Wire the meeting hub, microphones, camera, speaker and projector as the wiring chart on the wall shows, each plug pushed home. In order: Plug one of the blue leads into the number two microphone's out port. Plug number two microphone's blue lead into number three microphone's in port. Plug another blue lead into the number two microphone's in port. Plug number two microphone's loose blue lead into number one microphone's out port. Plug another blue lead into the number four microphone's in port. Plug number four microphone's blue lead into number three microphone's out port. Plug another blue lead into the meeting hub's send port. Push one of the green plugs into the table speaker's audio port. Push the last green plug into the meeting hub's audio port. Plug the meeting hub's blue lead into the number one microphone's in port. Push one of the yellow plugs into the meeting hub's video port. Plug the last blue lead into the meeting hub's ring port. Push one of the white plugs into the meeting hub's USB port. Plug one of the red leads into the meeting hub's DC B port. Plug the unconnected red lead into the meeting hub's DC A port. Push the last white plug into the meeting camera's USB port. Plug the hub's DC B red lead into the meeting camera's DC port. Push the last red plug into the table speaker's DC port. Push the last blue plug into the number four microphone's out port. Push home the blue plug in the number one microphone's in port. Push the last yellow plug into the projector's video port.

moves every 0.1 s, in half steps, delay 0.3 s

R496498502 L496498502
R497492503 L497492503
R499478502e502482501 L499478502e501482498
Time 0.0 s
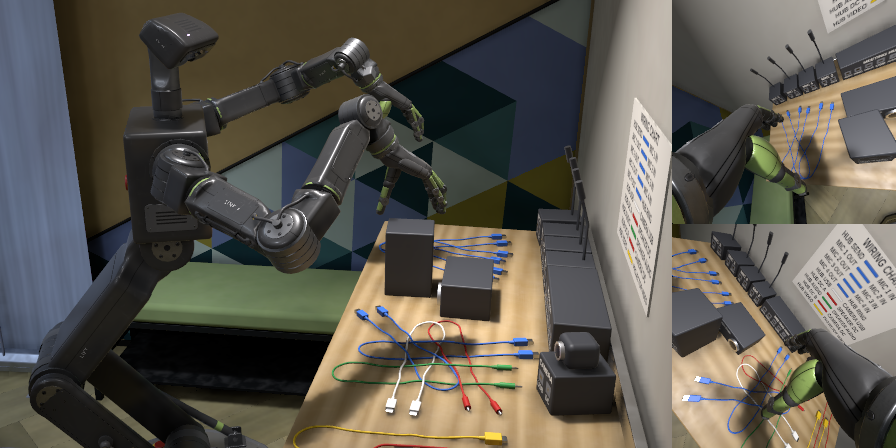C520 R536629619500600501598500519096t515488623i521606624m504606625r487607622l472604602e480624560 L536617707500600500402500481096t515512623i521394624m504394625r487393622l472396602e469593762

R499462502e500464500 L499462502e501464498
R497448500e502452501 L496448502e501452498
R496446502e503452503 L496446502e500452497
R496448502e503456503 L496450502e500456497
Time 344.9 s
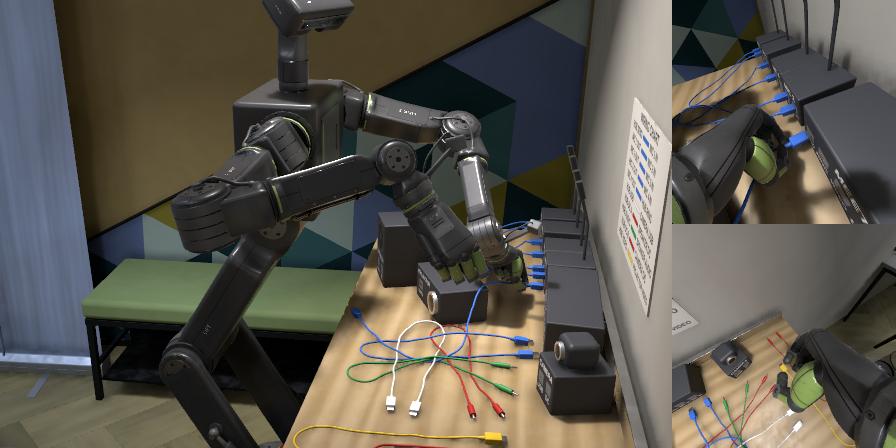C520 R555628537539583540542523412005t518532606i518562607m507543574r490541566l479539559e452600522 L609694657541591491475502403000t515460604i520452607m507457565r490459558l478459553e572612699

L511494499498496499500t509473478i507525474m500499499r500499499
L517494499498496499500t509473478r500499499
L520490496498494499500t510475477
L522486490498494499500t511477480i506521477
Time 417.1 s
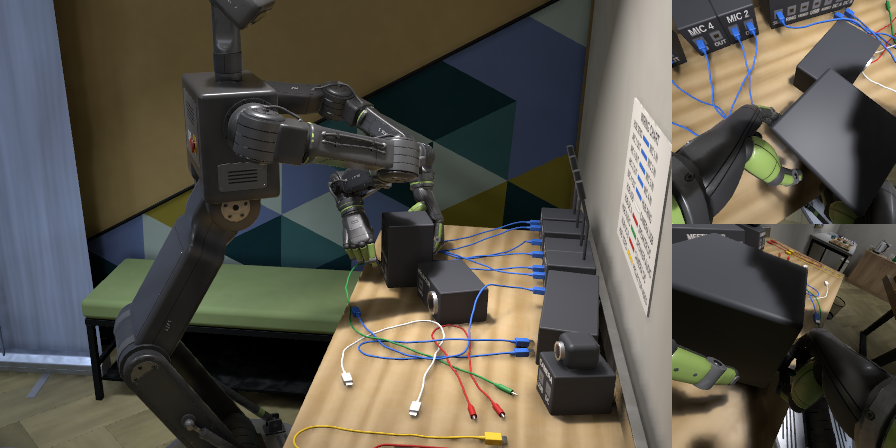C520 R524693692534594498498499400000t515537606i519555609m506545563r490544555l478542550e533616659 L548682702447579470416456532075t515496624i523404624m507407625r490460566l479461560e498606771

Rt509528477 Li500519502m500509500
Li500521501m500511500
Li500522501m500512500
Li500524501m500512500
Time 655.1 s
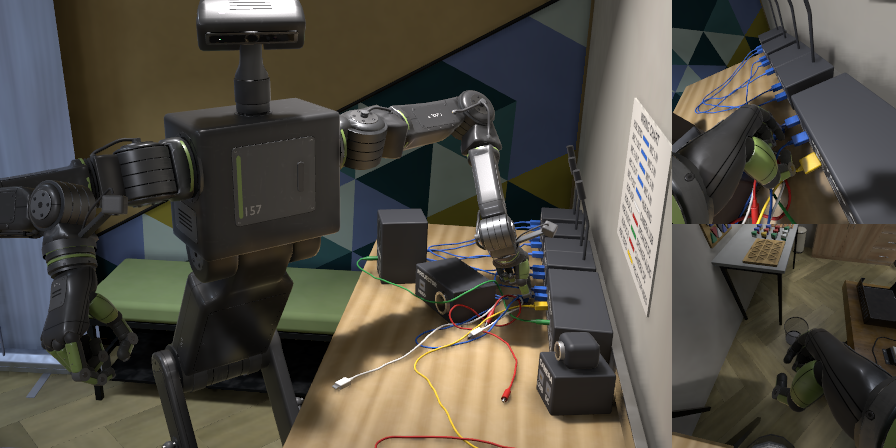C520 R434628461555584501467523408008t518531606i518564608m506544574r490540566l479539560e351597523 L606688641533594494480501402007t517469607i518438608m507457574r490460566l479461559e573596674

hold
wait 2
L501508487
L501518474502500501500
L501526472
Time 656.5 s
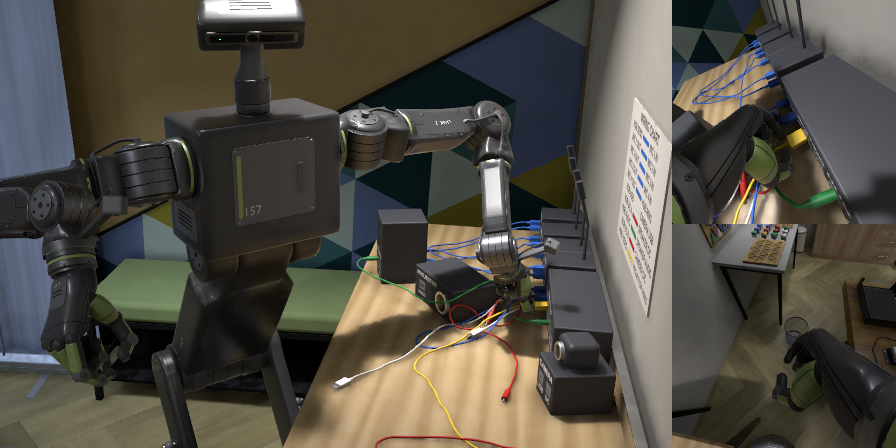C520 R434628461555584501467523408008t518531606i518564608m506544574r490540566l479539560e351597523 L605694633532595495480502402006t517468607i518438608m507457574r490460566l479461559e580599664

L503500503
L503500503i500505500
L503500503t500498500i500505500
Lt500498500i501505500
Lt500503500i501505500
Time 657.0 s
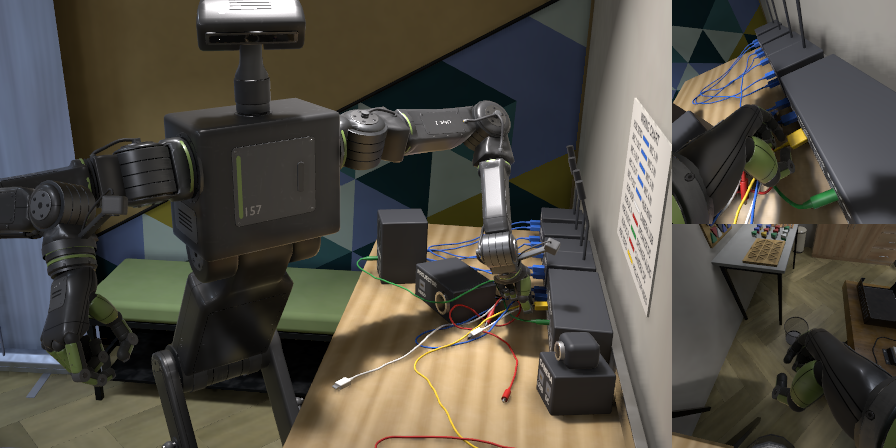C520 R434628461555584501467523408008t518531606i518564608m506544574r490540566l479539560e351597523 L605694633532595496480502402002t518466607i519442608m507457574r490460566l479461559e580599664

Lt500502500i500501500
Lt500497498i500503498r500500499
Lt501492497i501506496m500500497r500500497l500500497
Lt501490495i502508495l501500497
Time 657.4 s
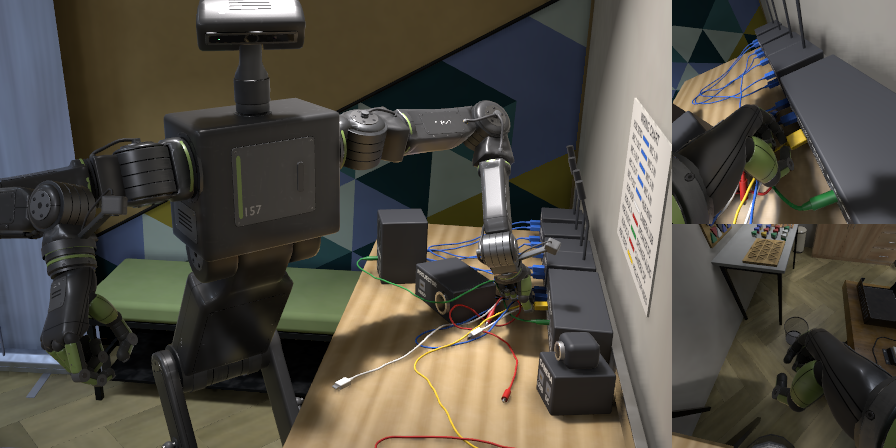C520 R434628461555584501467523408008t518531606i518564608m506544574r490540566l479539560e351597523 L606694633532595495480502402000t518465607i519446609m507457574r490460566l479461559e580599664

Lm500500497r500500497
L502498501i501508495m500500497r500500497l501499498
Lt500492496m500500497l500500498
Lm500500497r500500497l500500498
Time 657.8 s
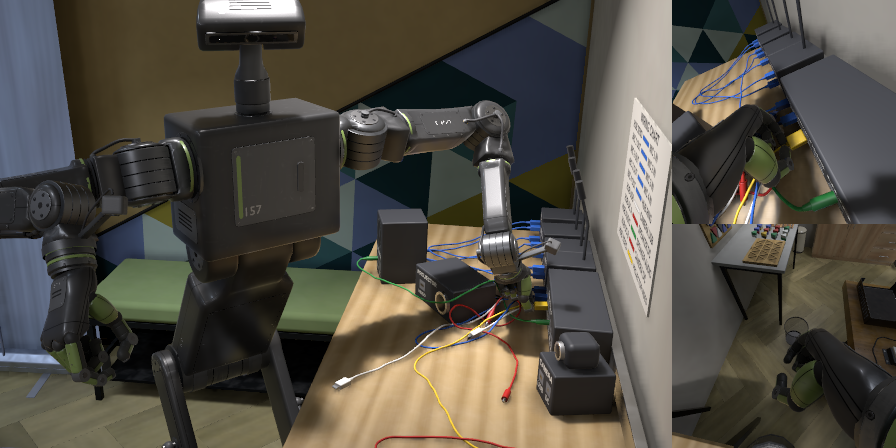C520 R434628461555584501467523408008t518531606i518564608m506544574r490540566l479539560e351597523 L606694633532595496480502402000t518464606i520448608m507457572r490460564l479461557e580599664

Li496507495m500500497r500500497l500500498
hold
Lm500500497r500499497l500499498
hold
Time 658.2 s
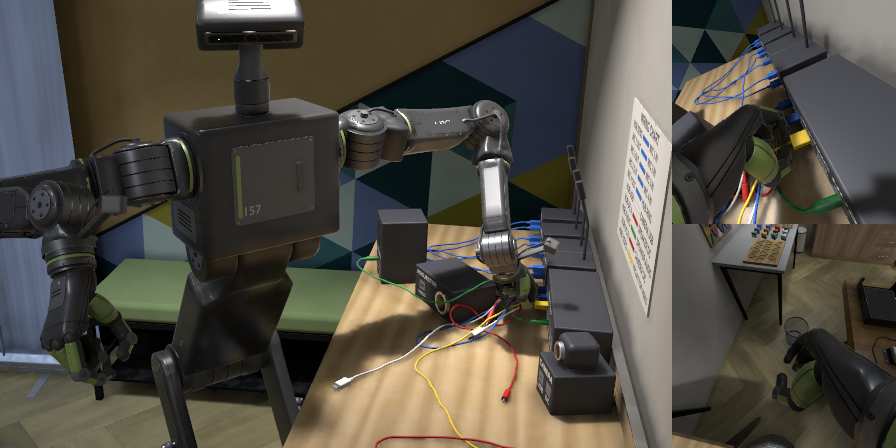C520 R434628461555584501467523408008t518531606i518564608m506544574r490540566l479539560e351597523 L605694634531595496481502402000t519463605i525449608m506457568r490460561l479460555e580599664

hold
Li500509495m500499498r500499499l500499499
Lt502490495i500511493
L504500495499492502500t503484491i503516489r500498499
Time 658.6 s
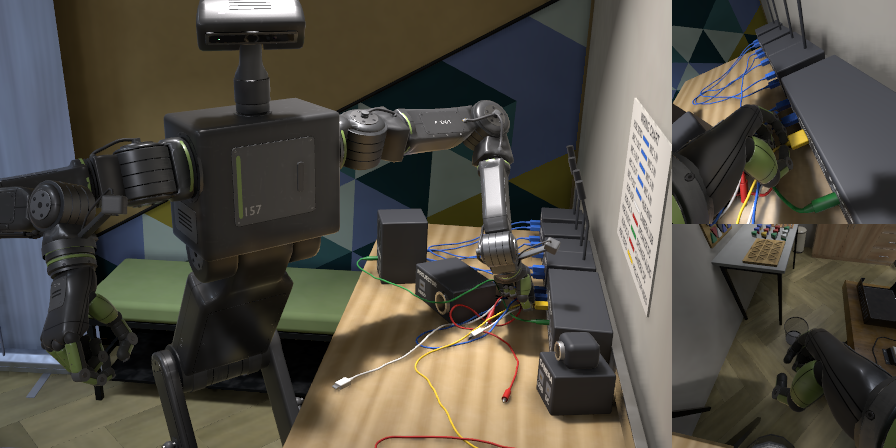C520 R434628461555584501467523408008t518531606i518564608m506544574r490540566l479539560e351597523 L606694634532595496480502402000t517463605i521448608m507456565r490459558l479459552e580599664

L505500494499486502500t503483490i504517488
L508498494500484500500
L509498492500486500500t504483490
L509498492500490500500t504482490
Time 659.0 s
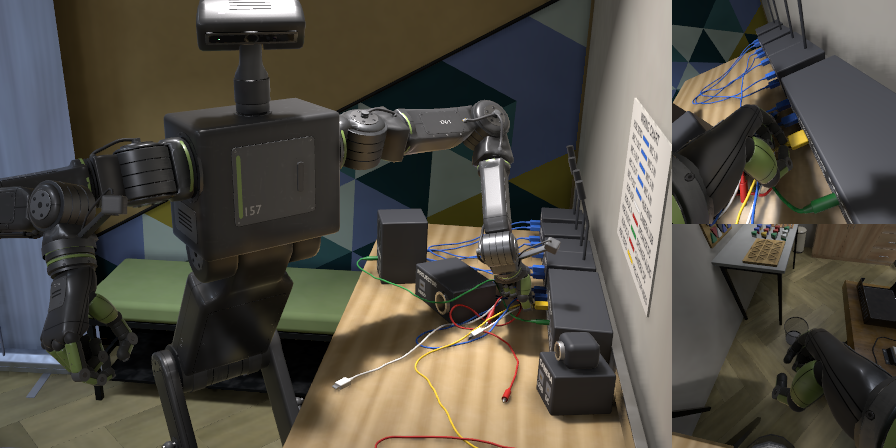C520 R434628461555584501467523408008t518531606i518564608m506544574r490540566l479539560e351597523 L606694634532595496482502402000t517462605i519448608m507455563r490458557l478458551e580599664

L508500494i504517488
L508500494498500499500
hold
hold
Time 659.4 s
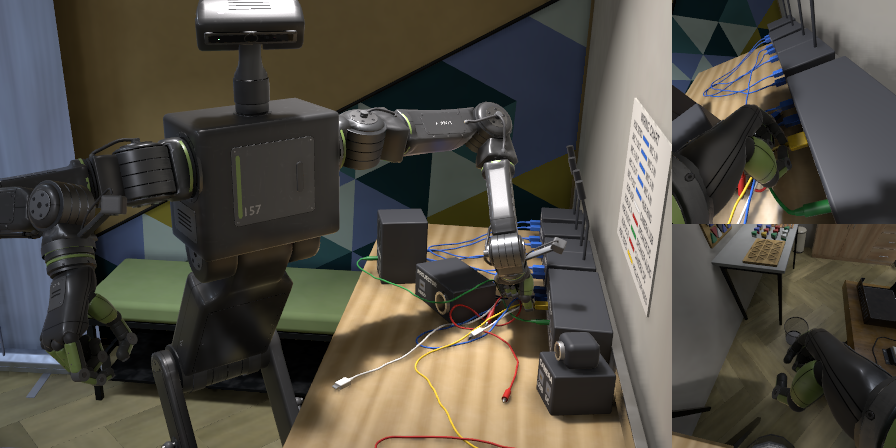C520 R434628461555584501467523408008t518531606i518564608m506544574r490540566l479539560e351597523 L606694634532595500492502400000t515462605i519448608m507455563r490457556l478458551e581600662

L511500494500496500500
L512500492500490500500
L515500492500488500500
L516500490498490499500
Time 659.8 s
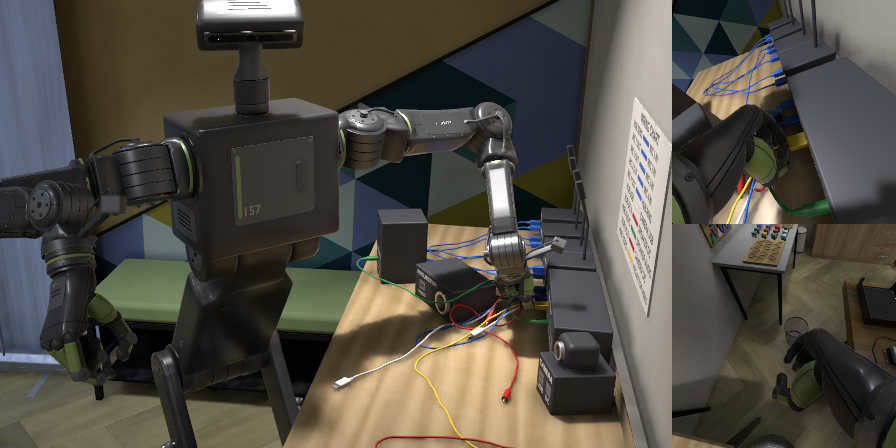C520 R434628461555584501467523408008t518531606i518564608m506544574r490540566l479539560e351597523 L606694634532595499492502400000t515462605i519448608m507455563r490457556l478458551e581600662

L513500491498494499500
L513500491
hold
hold
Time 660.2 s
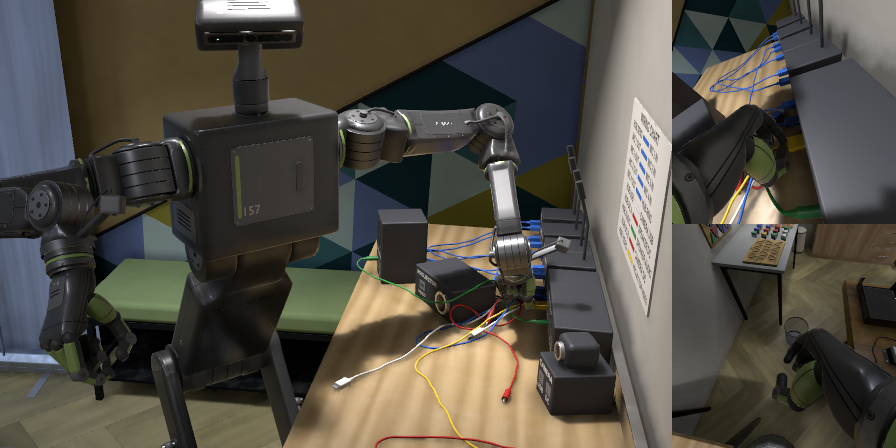C520 R434628461555584501467523408008t518531606i518564608m506544574r490540566l479539560e351597523 L606694634532595502500502400000t513461605i519448608m507455563r490457556l478458551e582600660

L516500490498498499500
L516500490498494499500
L518500489500494500500
L520500489500494500500
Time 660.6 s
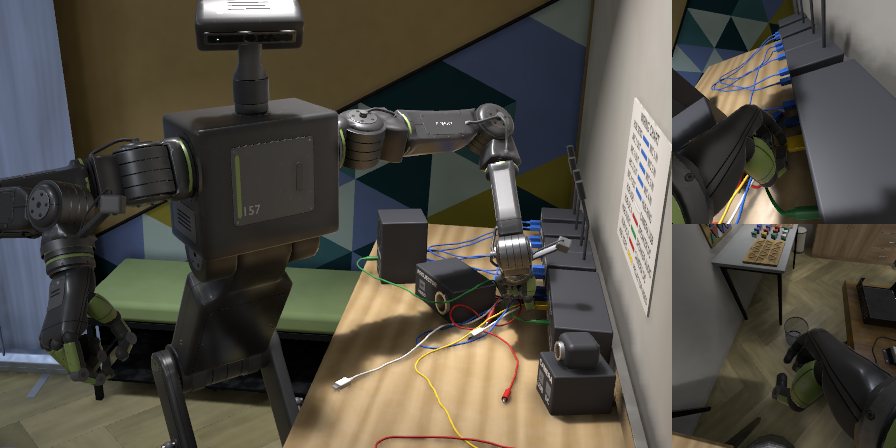C520 R434628461555584501467523408008t518531606i518564608m506544574r490540566l479539560e351597523 L606694634532595503501502400000t513461605i519448608m507455563r490457556l478458551e582600660

hold
hold
hold
L522500490t508480487i505520485
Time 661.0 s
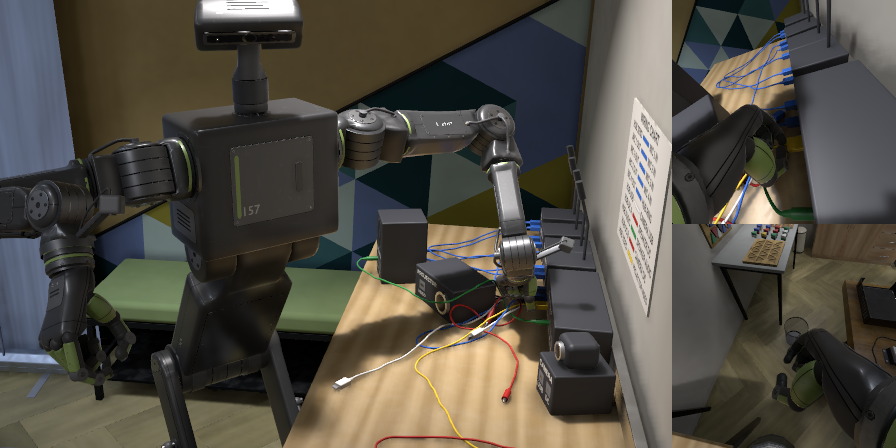C520 R434628461555584501467523408008t518531606i518564608m506544574r490540566l479539560e351597523 L607694634531595505506503400000t512461605i519448608m507455563r490457556l478458551e583601659

L523500488t508479486i505521484
L526500488
L529500488
hold
L529500488
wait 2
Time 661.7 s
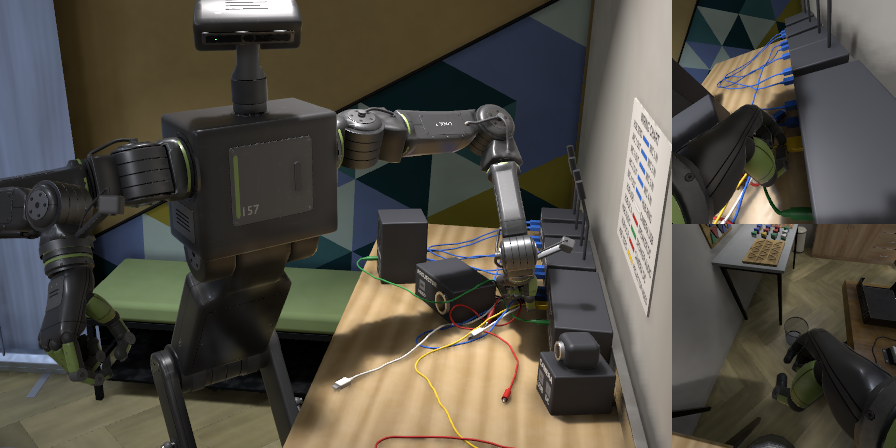C520 R433628461555583501467523408008t518531606i518564608m506544574r490540566l479539560e352597523 L607693634531595505506503400000t512460605i519448608m507455563r490457556l478458551e583601659

L521500491497514497500t508482488i505519486
L511500496497526497500t507492494i502508493m500500502r499500503l501501503
L503500500498530499500t505504500i499494499m500501508r500503505l500501503
L496500502500528500500t505508501i499489500m500501506r500502505l501502507
L495500503500522500500t504509502i498489501
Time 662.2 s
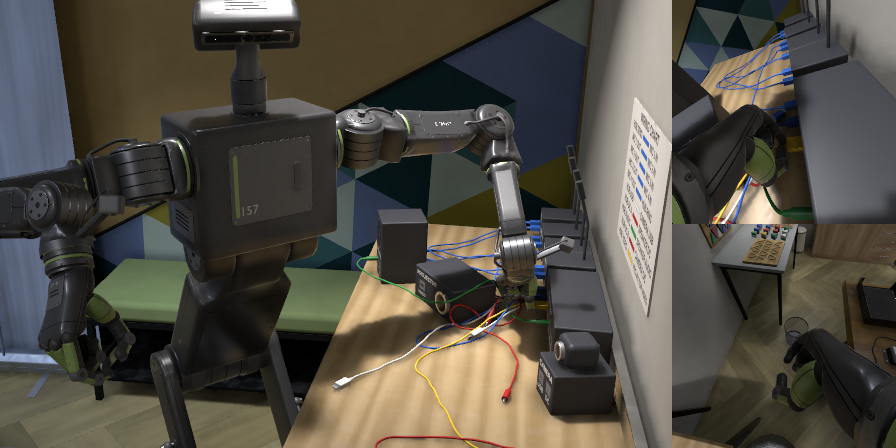C520 R434628461555584501467523408008t518531606i518564608m506544574r490540566l479539560e352597523 L607693634532595504503503400000t512460605i519448608m507455563r490457556l478458551e582601659

L495504503499516502500t503508502i499492501m500500502r500500502l500501504
L495502503499510502500t501503500i500497500m500500502r500500502l500500502
Lt500499500i500498501m500500505r500500502
L500500503500500500500r500500502
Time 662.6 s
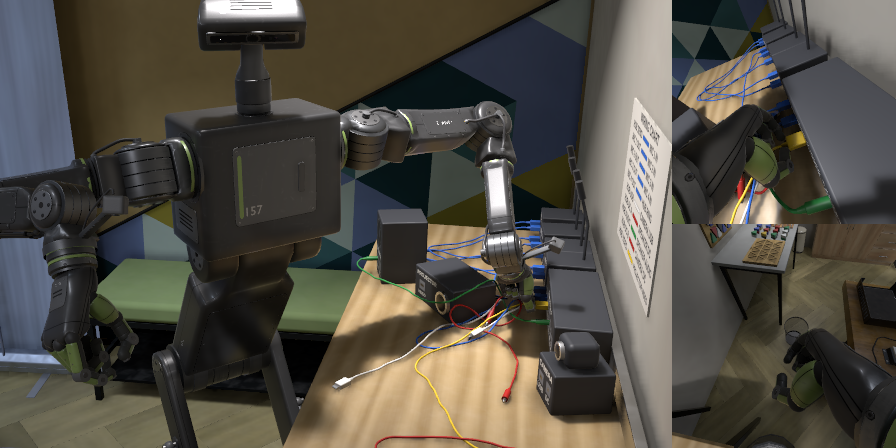C520 R435628461555584501467523408008t518531606i518564608m506544574r490540566l479539560e351597524 L606694633532595497484502401005t517467606i518439607m507457569r490459562l479461557e581599663

Lt499499500i499498501m499500504r500500502
Lm499499502
hold
Lr500500501
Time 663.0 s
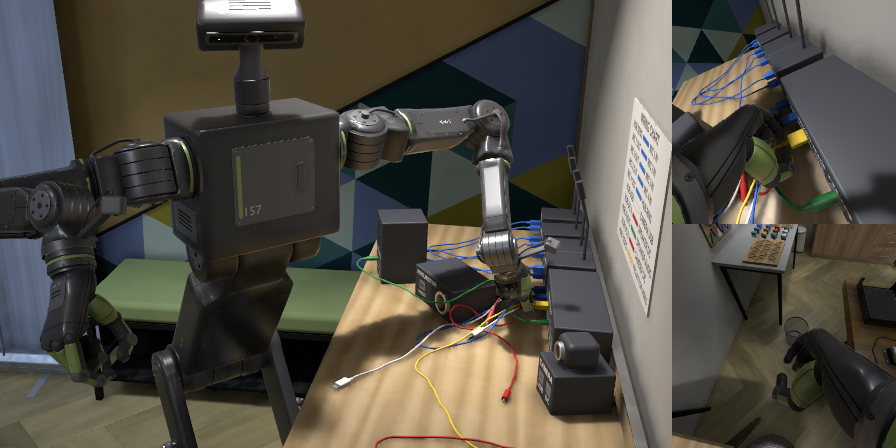C520 R434628461555584501467523408008t518531606i518564608m506544574r490540566l479539560e351597523 L606694633532595495479502402007t518469607i518437607m507457574r490460564l479461559e580599664

Lm500500499
L497500503i499498501
L496492505
L493480505
L492468503
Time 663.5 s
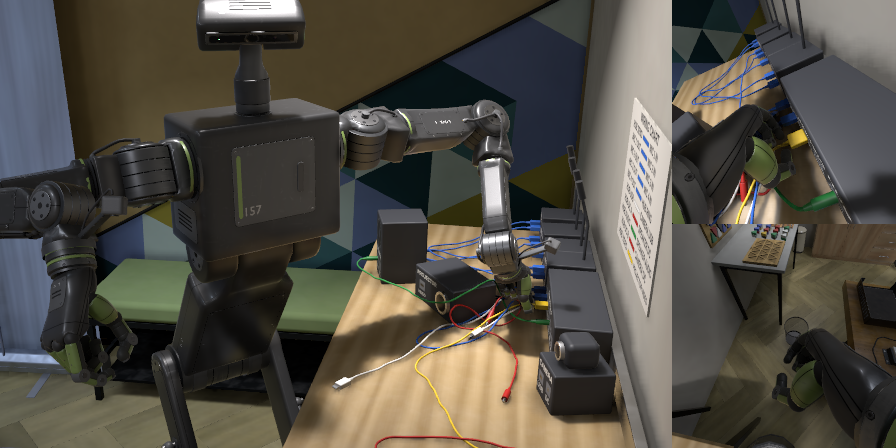C520 R434628461555584501467523408008t518531606i518564608m506544574r490540566l479539560e351597523 L606694633532595495480502402008t518469606i518437607m506456575r490460566l479461559e580599664

L490462502i500501500
L492466501
L494476500
L497488500
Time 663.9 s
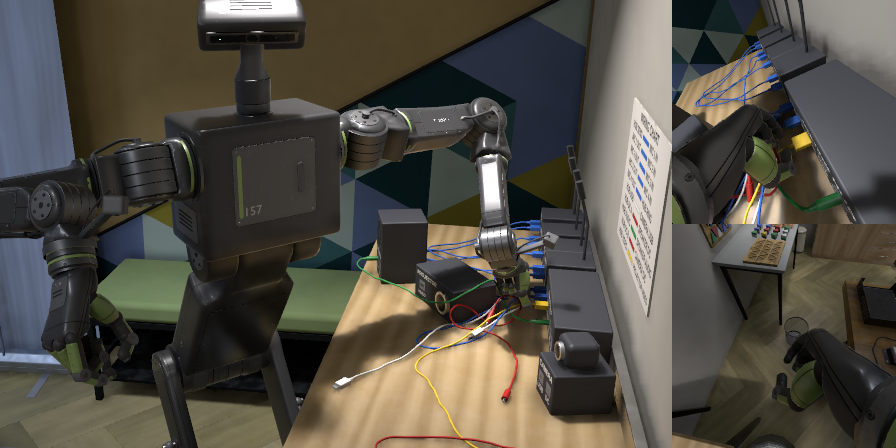C520 R435628461555584501467523408008t518531606i518564608m506544574r490540566l479539560e351597523 L605690634532595495480502402008t518469606i517435608m506456574r490460566l479461559e578598667

hold
hold
L500498500
hold
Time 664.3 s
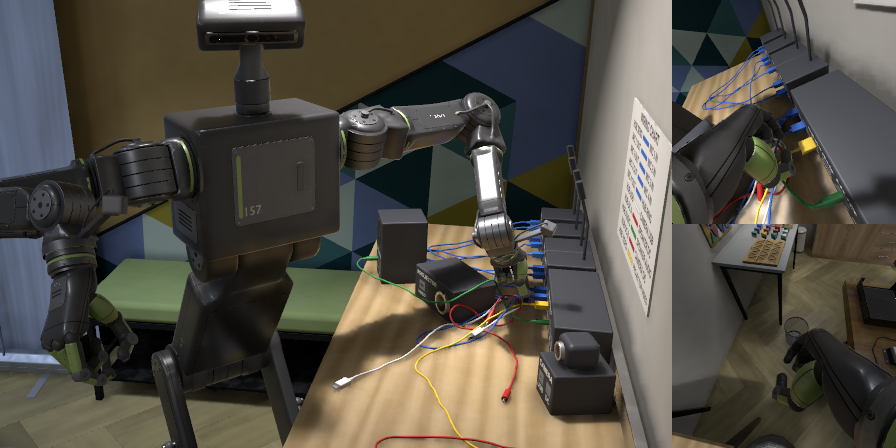C520 R434628461555584501467523408008t518531606i518564608m506544574r490540566l479539560e351597523 L603685634532595495480502402008t517469606i518436608m506456574r490460566l479461559e576596670

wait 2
Lt500501501i500499502m500500501
Lt501507509i499491510m500499511
Lt500522517i501476517m499490532
Lt501535515i504465513m499461546
Lt500534508i506470505m501441538
Lt498521501i506484499m502452519
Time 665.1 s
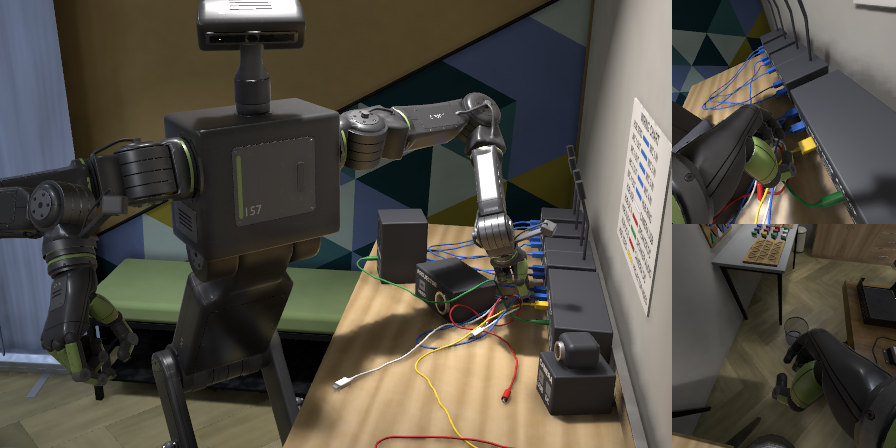C520 R434628461555584501467523408008t518531606i518564608m506544574r490540566l479539560e351597523 L603685634532595495480502402015t518474612i517430616m506457581r490460566l479461559e576596670

Lt497510499i503494499m502471503
hold
hold
L491498487500508500500t499489501i500515501m500511499
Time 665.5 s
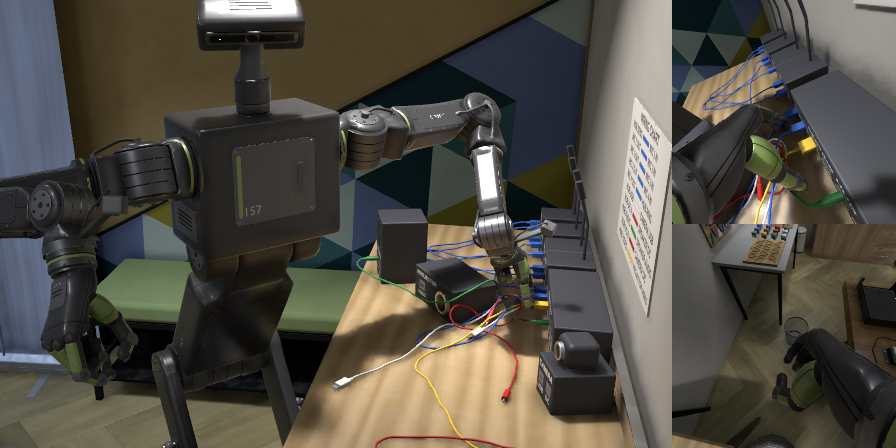C520 R434628461555584501467523408008t518531606i518564608m506544574r490540566l479539560e351597523 L603685634532595495480502402096t517510624i523396625m506401626r490460566l479461559e576596670

L481496467502516501500t500484501i500514501
L468492446503526503500t500485501i500512500m500511500
L457488428503534503500t500488500i500510500m500512500
L450486414504542501500t500487500i500512500m500512500
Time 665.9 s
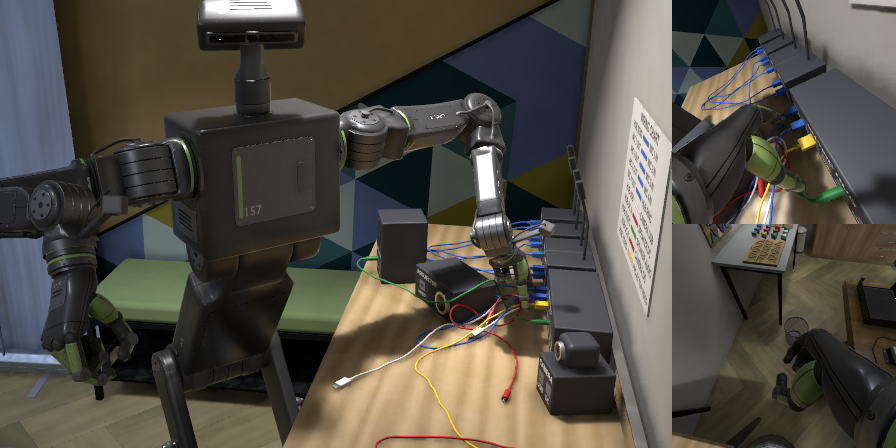C520 R434628461555584501467523408008t518531606i518564608m506544574r490540566l479539560e351597523 L602685632531595494476502403089t515506624i523403626m507400625r490460566l479461559e576596670

L447488409504544501500t500487500i500512500m500512500e537520436
L445488408503546503500t500489500i500511500m500512500e536518422
L445486405503548503500t500490500i500511500m500512500
L445486408506548502500t500492500i500505500m500511500
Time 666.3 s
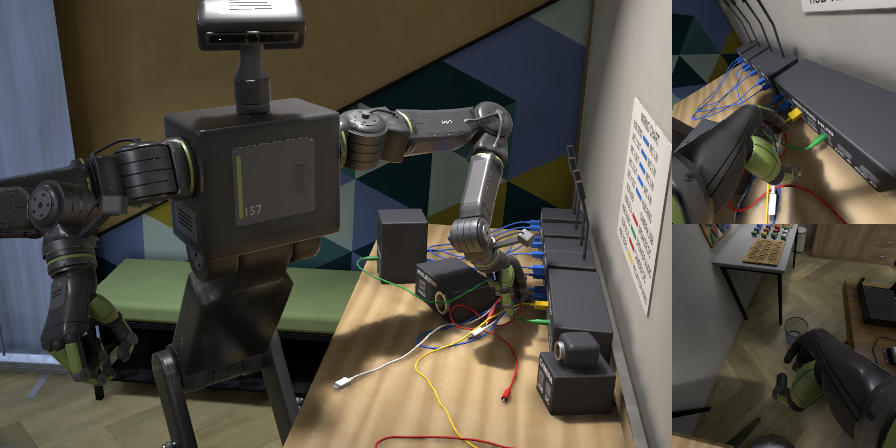C520 R434628461555584501467523408008t518531606i518564608m506544574r490540566l479539560e351597523 L592683616528595489451504413057t515489624i523418626m507415625r490460566l479461559e581600662

L444488409506548502500t500498500i500505500m500505500
L444488409504550501500t500497500m500503500
L445488408503552500500t500492498i500507499m500504499r500500499l500500499
L444488406504554498500t500498500i500501500m500501500r499500500l500501500
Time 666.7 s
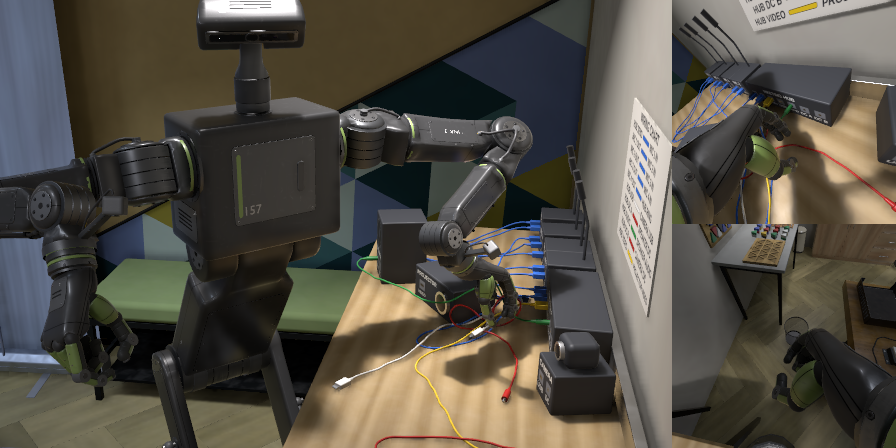C520 R434628461555584501467523408008t518531606i518564608m506544574r490540566l479539560e351597523 L580680596521596484424505435033t515477625i523429626m507429625r490460566l479461559e588604644

L444488409504554498500r499500500
L444488409504554498500l500500501e496496407
L444488409504556498500
L445488410504556498500r501500500
